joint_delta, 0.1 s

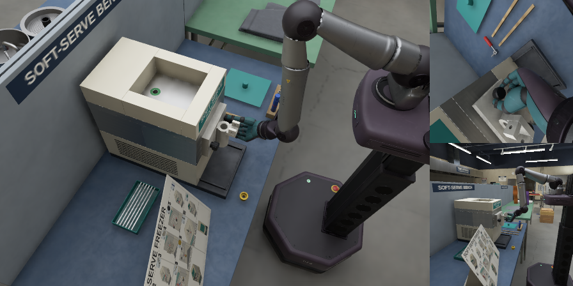R joints -11 73 17 113 -140 68 -36, 536 89 255, 100 -4 -3, -4 -34 -94, 17, tips 17 25 124, 15 69 125, 6 45 70, -10 42 62, -21 41 56. Torso joints 900. Base. Camera 405 802 1188, 14 -53 -83, -95 -31 4

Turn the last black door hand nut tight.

R501500500501499500501503t495498500i505502500m500500499r500500500l500500500 B500500500
